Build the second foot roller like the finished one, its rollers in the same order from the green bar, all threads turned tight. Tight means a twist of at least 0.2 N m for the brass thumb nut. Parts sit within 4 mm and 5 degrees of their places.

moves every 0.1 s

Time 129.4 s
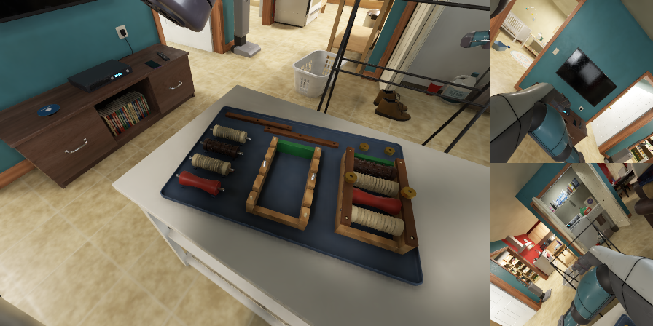C550 R600533342451526584587504549119t521486652i530630654m506630655e649585202 L465517369516525595599500483119t521513652i530370654m506370654e394446292

hold
Li499500500m500502500
Li497500500m500524498
Li494500500m500554482
Li493500499m502567454
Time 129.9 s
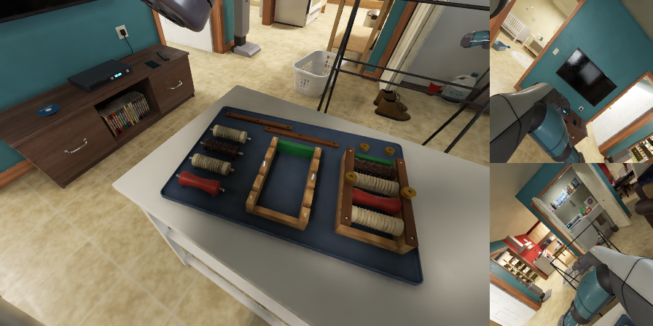C550 R600533342451526584587504549119t521486652i530630654m506630655e649585202 L465517369516525595599500483103t521514652i526371653m505409646e394446292

Lm503550448
Lm502523461
Lm501506484
Lm500502492
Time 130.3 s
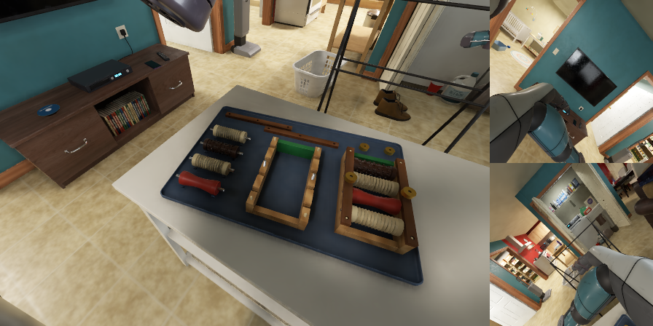C550 R600533342451526584587504549119t521486652i530630654m506630655e649585202 L465517369516525595599500483083t521514652i522375654m508446598e394446293

Lm500500494
Ri499500500m500498500
Ri497500500m500476498
Ri494500500m501446482
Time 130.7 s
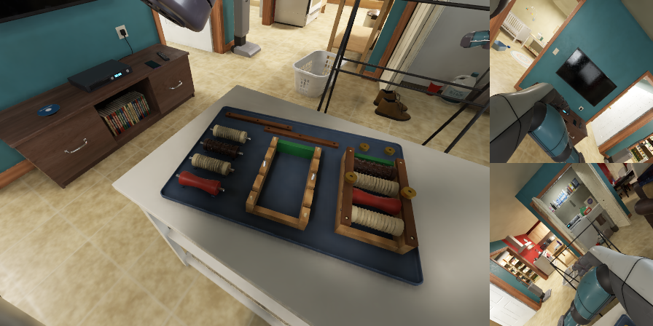C550 R600533342451526584587504549116t521486652i528629654m506616654e649585202 L465517369516525595599500483083t521514652i522375654m508445593e394446292

Ri493500499m502432454
Rm502450448
Rm502477461
hold
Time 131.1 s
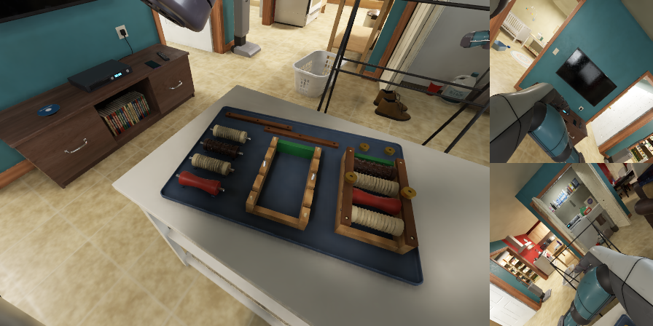C550 R600533342451526584587504549084t521486652i522626654m508555600e649585202 L465517369516525595599500483083t521514652i522375654m508445593e394446292

Rm501498492
Rm500500494
hold
R500501500 L500501500
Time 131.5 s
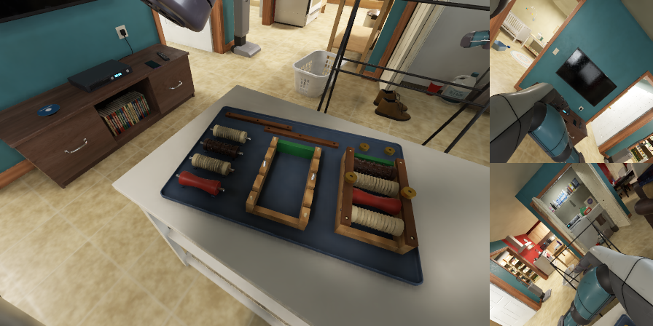C550 R600533342451526584587504549083t521486652i522625654m508555593e649585202 L465517369516525595599500483083t521514652i522375654m508445593e394446292

Re499498497 Le502497503
Re498496495 Le504494504
Re498494494 Le505492505
Re498495494 Le505492506
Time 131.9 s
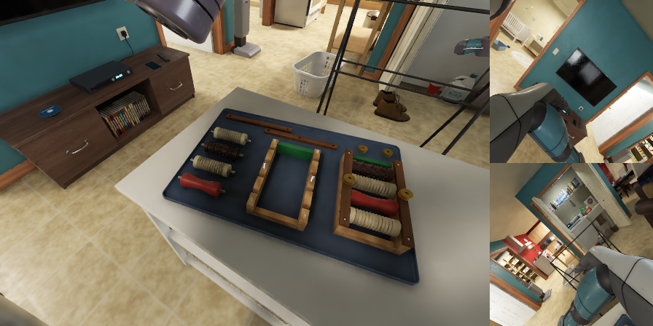C550 R600536343451525584587504549083t521486652i522625654m508555593e649587201 L466520370516525595599500483083t521514652i522375654m508445593e396447295

Re497494493 Le506491507
Re497493492 Le507490508
R500501500e497491491 Le508489509
Re496490491 L500501500e509488509
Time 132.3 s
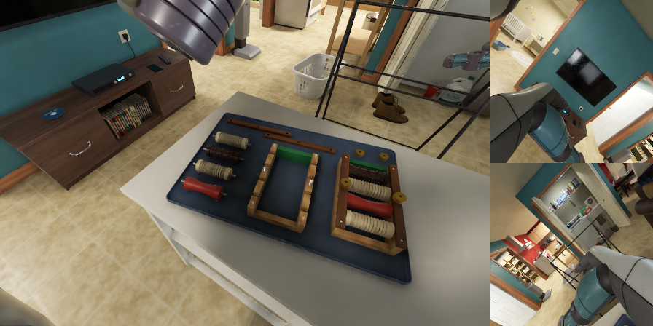C550 R601543344451525584587504549083t521486652i522625654m508555593e648590200 L466526371516525595599500483083t521514652i522375654m508445593e399449299

Re496490491 Le510487510
Re495489490 Le510487511
Re495488490 L500501501e509488513
Re495488490 Le508490514
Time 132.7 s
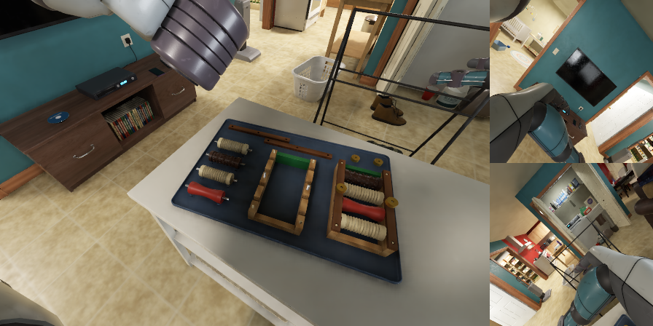C550 R602551346451525584587504549083t521486652i522625654m508555593e647594198 L467535373516525595599500483083t521514652i522375654m508445593e404452305

Re495489490 Le506493515
Re494489491 Le505494515
R500501501e494488491 Le505494515
Re494487491 Le505494515
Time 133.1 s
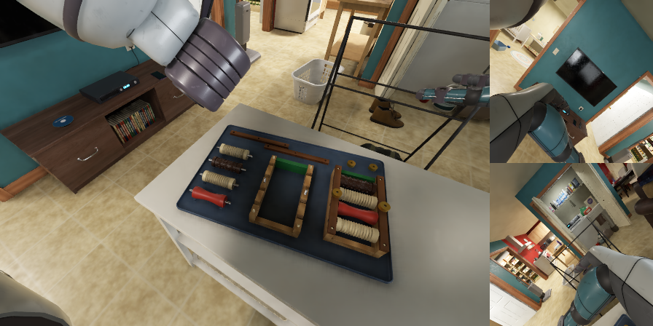C550 R602560348451525584587504549083t521486652i522625654m508555593e646598196 L468544375516525595599500483083t521514652i522375654m508445593e407459313

Re494487490 Le505495515
Re493487490 Le505495515
Re493487490 Le505495514
Re493487491 Le505496513
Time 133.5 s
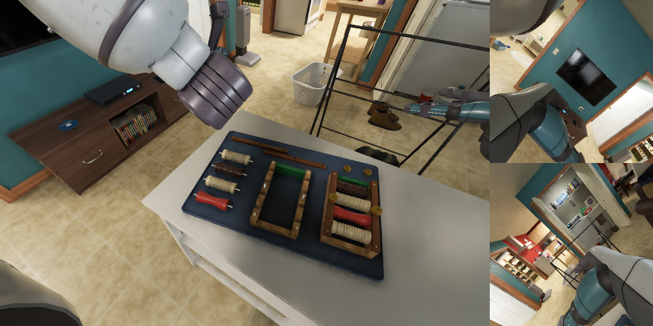C550 R604571351451525584587504549083t521486652i522625654m508555593e644603195 L469554378516525595599500483083t521514652i522375654m508445593e410467322

Re493487491 Le504497512
Re492486491 Le504496511
Re492485491 Le505496511
Re492484491 L500500500e505495510
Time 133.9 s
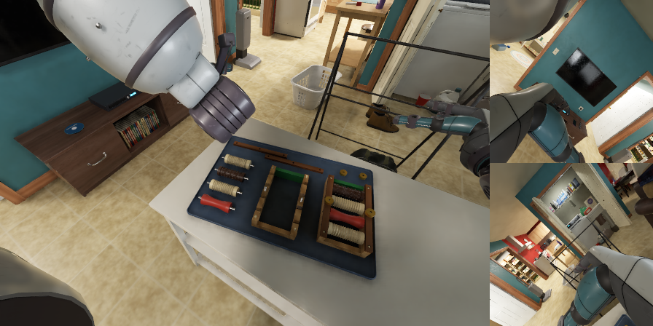C550 R605581355451525584587504549083t521486652i522625654m508555593e642608195 L470565382516525595599500483083t521514652i522375654m508445593e414475331

R500500500e492485492 L500500500e504496508
Re493488494 Le503497505
Re495491495 L500500500e502498504
R500499500e496493496 L500499500e500498502
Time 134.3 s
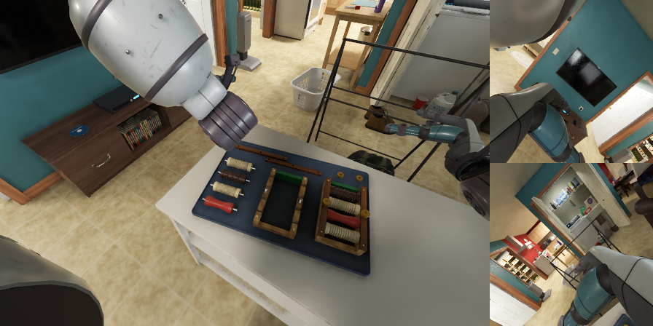C550 R606590358451526584587505549083t521486652i522625654m508555593e641611196 L472573385516525595599500483083t521514652i522375654m508445593e417483337

R500497500e497493497 Le499498501
Re497495498
R500499500 L500498500
L500498500
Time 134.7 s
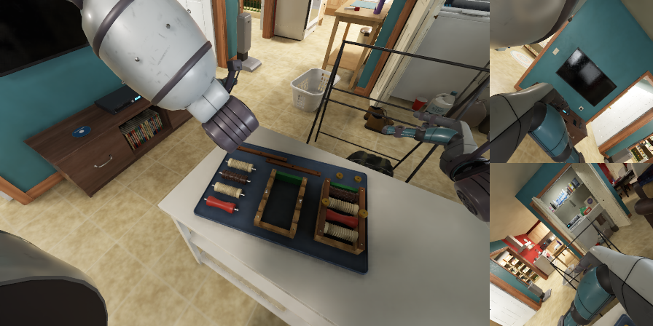C550 R607592360451526584587505549083t521486652i522625654m508555593e640612196 L473576387516525595599500483083t521514652i522375654m508445593e418485339

hold
hold
hold
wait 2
L499500500
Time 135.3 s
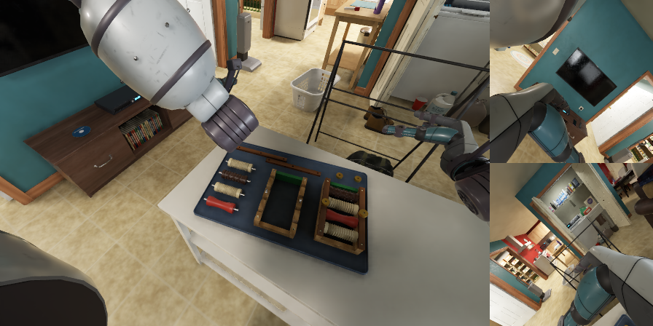C550 R607592360451526584587504549083t521486652i522625654m508555593e640611196 L472575387516525595599500483083t521514652i522375654m508445593e418485339

L497501500499499500500
L494504500497498499500
L491506500495497499500
L487508500494496498500e490498496
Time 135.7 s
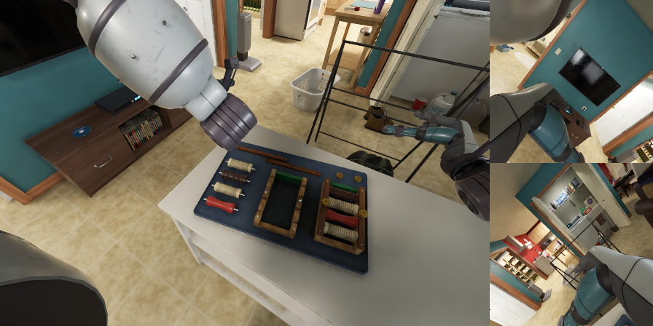C550 R607592360451526584587504549083t521486652i522625654m508555593e640611196 L470577387514529595599499486083t521514652i522375654m508445593e415485339

L485511499493495498500e489500497
L482514497491494497500e486499495
L480517496489493496500e482500494
L477519494487492495500e479503493
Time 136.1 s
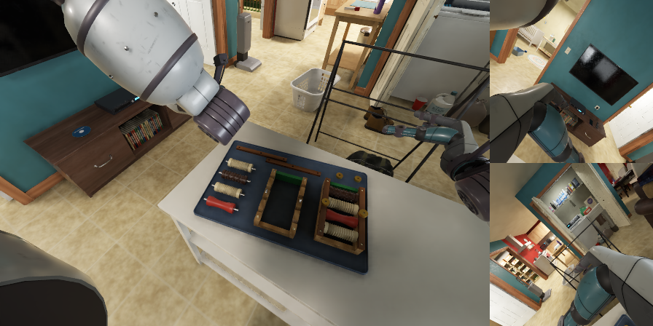C550 R607592360451526584587505549083t521486652i522625654m508555593e640611196 L462584386508540591600493494083t521514652i522375654m508445593e410485337

L477519492486491494500e476501492
L476523489485490492500e475502491
L476526485484490491500e474504490
R500500500 L478527482482489490500e471505489
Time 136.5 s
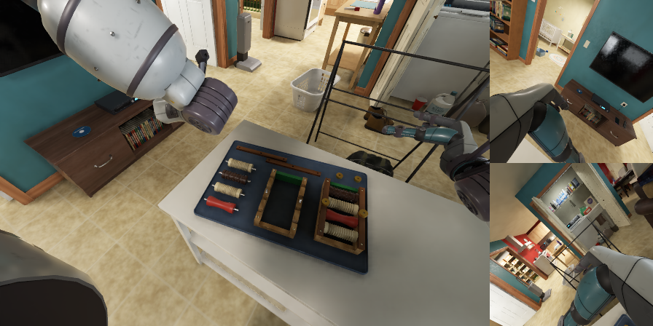C550 R607592360451526583587505549083t521486652i522625654m508555593e640612196 L452594381501557582598483510083t521514652i522375654m508445593e400487334

L481526479482488487500e469505487
L484528475481488485500e469508486
L489528471481488483500e466508484
L495526469480487481500e465511483
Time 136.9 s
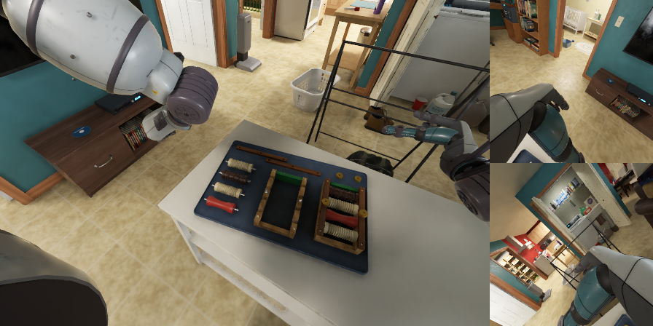C550 R607592360451526584587504549083t521486652i522625654m508555593e640612196 L446607370502576564589469533083t521514652i522375654m508445593e387490328

L501524468480486479500e463512482
L508520467481485476500e465515481
L515516468482484474500e464517480
L522511469482484472500e462520478
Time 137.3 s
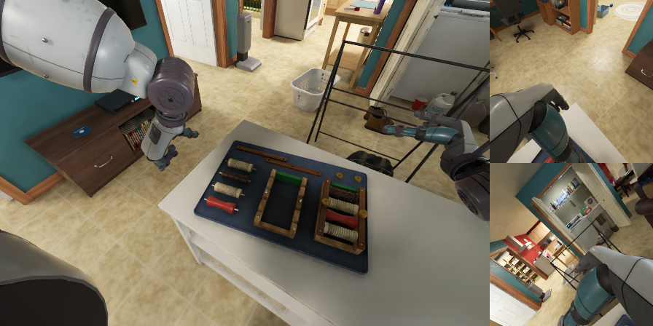C550 R607592360451526584587504549083t521486652i522625654m508555593e640612196 L449616355518588545566456561083t521514652i522375654m508445593e372496321

L528505473483483470500e463523477
L534498478484482469500e464525477
L537490484486481467500e465528475
L538483491487479466500e466531474
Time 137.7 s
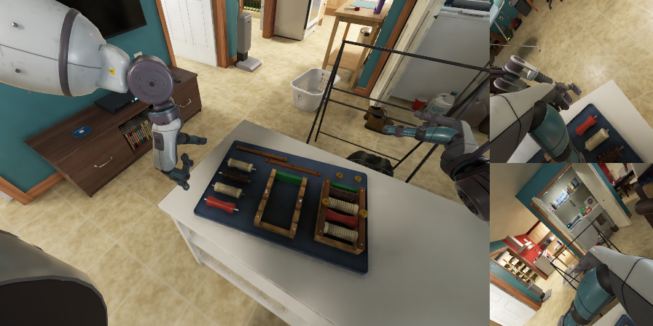C550 R607592360451526584587504549083t521486652i522625654m508555593e640611196 L464616345545583534526452584083t521514652i522375654m508445593e359504312

L538476498488478466500e467535474
L536470507488477466500e469539475
L531465515489476466500e471542474
L525462523490474467500e473542473
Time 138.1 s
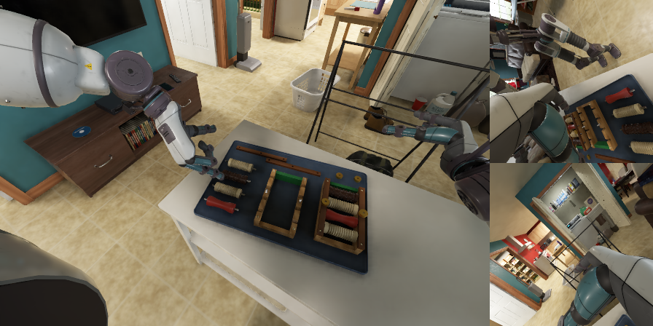C550 R607592360451526584587504549083t521486652i522625654m508555593e640612196 L480604348566562541475467591083t521514652i522375654m508445593e347518303

L517461529490473468500e476544473
L509462535490472469500e479547474
L500464540489472471500e481549474
L491470542488471473500
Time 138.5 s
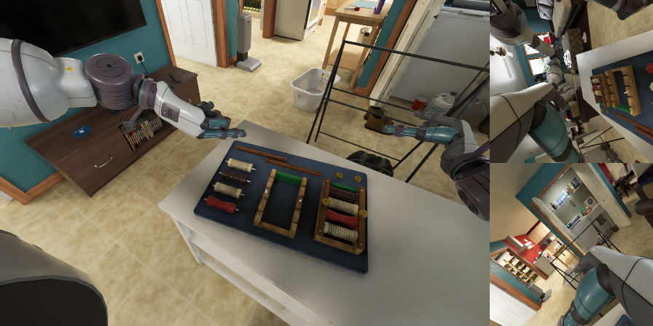C550 R607592360451525584587504549083t521486652i522625654m508555593e640612197 L485587362567542561433500574083t521514652i522375654m508445593e339534294

L484477543487471475500
L479483542486472476500
L475490539484473478500
L472500536483474481500
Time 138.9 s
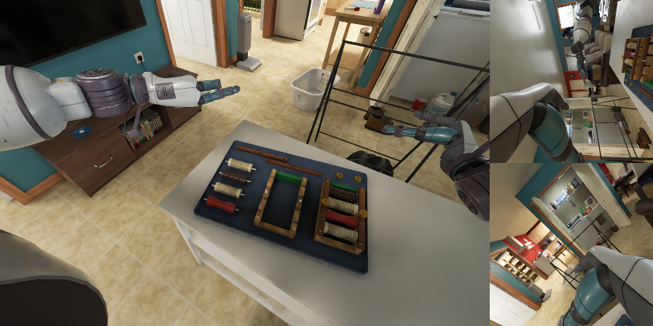C550 R607592360451526584587504549083t521486652i522625654m508555593e640612196 L476580380552538577416538538083t521514652i522375654m508445593e335552285

L472508531481476483500
L473515526480478484500
L476521521479480485500e505548484
L480526516479483487500e507548485
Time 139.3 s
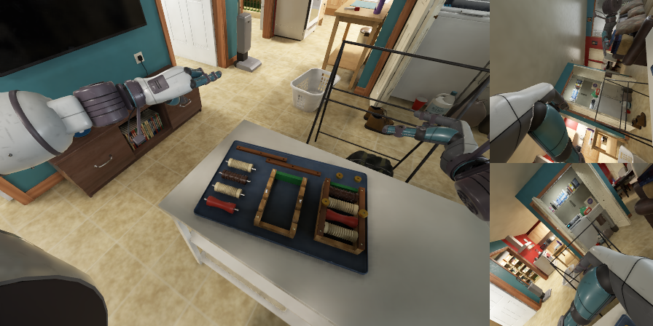C550 R607592360451526584587504549083t521486652i522625654m508555593e640612196 L465586392536551578421562497083t521514652i522375654m508445593e335570279

L484530510478486488500e510545487
L489532504478488489500e511542488
L494534499478490490500e513540490
L499533495478493491500e513537491
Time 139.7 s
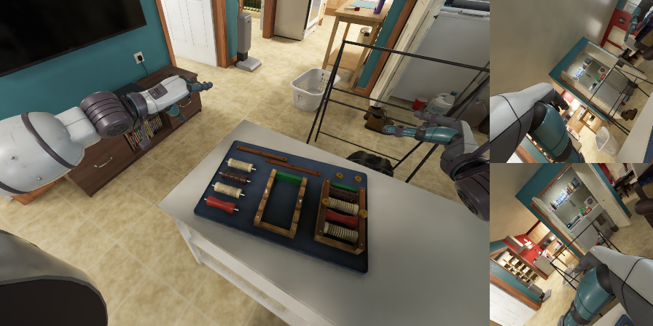C550 R607592360451526584587505549083t521486652i522625654m508555593e640612196 L459600394533569564435566462083t521514652i522375654m508445593e340587274

L503529492479495492500e514533493
L507528489480497493500e514530495
L510526487481499493500e513528495
L511523485483500493500e513525495
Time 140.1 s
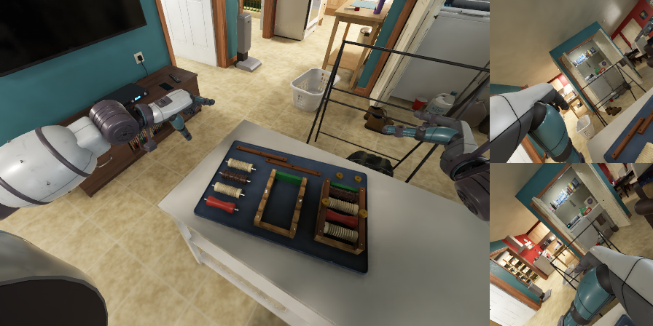C550 R607592360451526584587504549083t521486652i522625654m508555593e640612196 L462612388539581544445559441083t521514652i522375654m508445593e345600271

L512519484484501494500e512522496
L513516484486502494500e512519497
L514513485487503495500e511517498
L513512486489503495500e510515498
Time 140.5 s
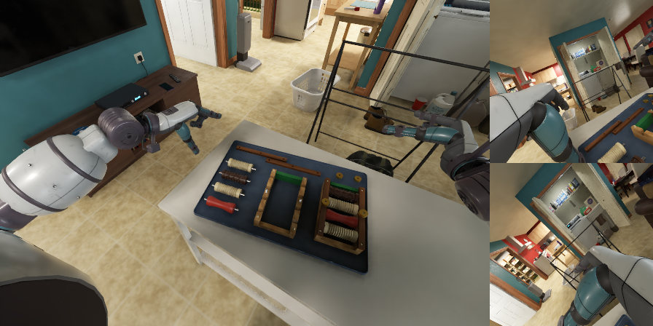C550 R607592360451526584587504549083t521486652i522625654m508555593e640612196 L468620381547585525448550431083t521514652i522375654m508445593e350609270

L511509487490503496500e509513499
L509507489492503497500e507511499
L508503491494502497500e506508500
L507504493495502498500e505506499
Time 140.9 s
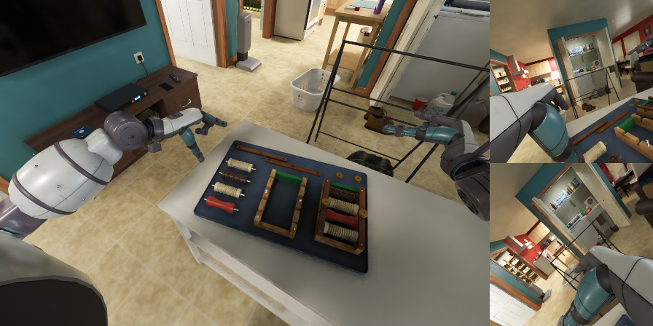C550 R607592360451526584587504549083t521486652i522625654m508555593e640611196 L472623375552584514447544427083t521514652i522375654m508445593e354613269

L505502495497501498500e503503500
L502501497498501499500e502502500
Le500501500
hold
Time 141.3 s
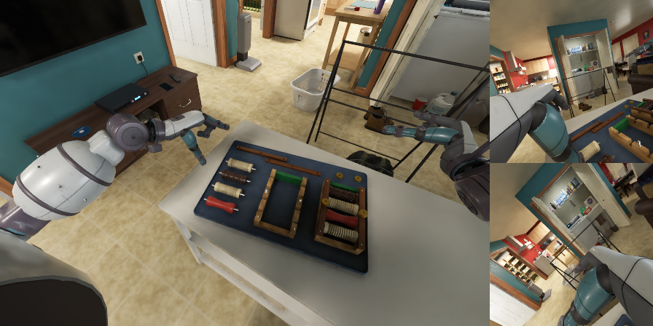C550 R607592360451526584587504549083t521486652i522625654m508555593e640612196 L474623374553584510447542426083t521514652i522375654m508445593e355615269

hold
R499504497499498496500t500501500i499499500 L505505501496498500500t500499500i499501500
R498508494498495491500t500504501i499495500 L510510502492495500500t500496501i499505500
R497513492497492485500t500507501i500493500 L517516502486492501500t500493501i500507500
